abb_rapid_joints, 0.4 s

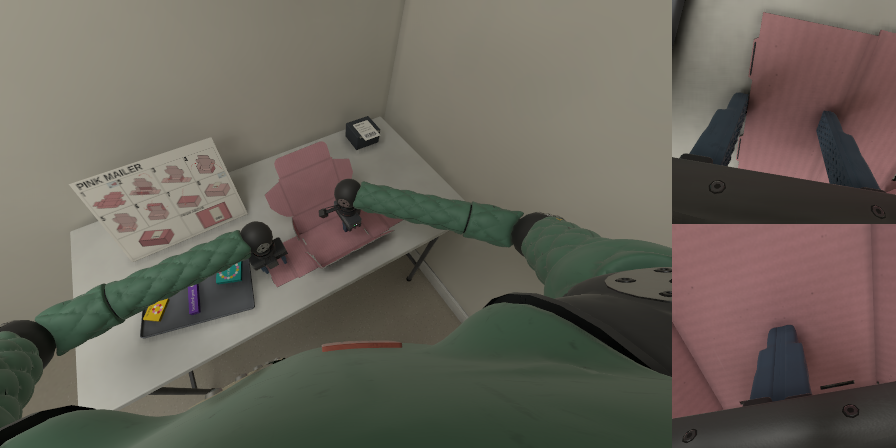R joints 32 39 -65 101 45 -82 -51, 626 -174 15, 0 -1 -100, 96 28 0, 0. L joints 34 39 -76 109 42 -78 85, 538 100 15, 2 -6 -100, 30 -95 7, 57. Torso joints 916. Base. Camera 126 -16 881, 52 -12 -85, -23 -97 0
T_ROB_R: MoveAbsJ [32.0,39.4,-65.4,101.0,44.9,-82.0,-51.1], vmax, fine, tool0;
T_ROB_R: g_MoveTo 0.0;
T_ROB_L: MoveAbsJ [33.6,39.4,-75.8,109.4,42.3,-77.9,85.1], vmax, fine, tool0;
T_ROB_L: g_MoveTo 57.1;
Set_torso [915.8];
Set_base [0.0,0.0,0.0];

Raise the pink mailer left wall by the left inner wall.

T_ROB_R: MoveAbsJ [31.7,39.2,-65.6,100.3,44.6,-81.4,-51.1], vmax, fine, tool0;
T_ROB_L: MoveAbsJ [35.1,39.0,-75.7,111.2,43.4,-79.8,86.3], vmax, fine, tool0;
T_ROB_L: g_MoveTo 56.1;
Set_torso [914.0];
Set_base [0.2,0.0,0.0];
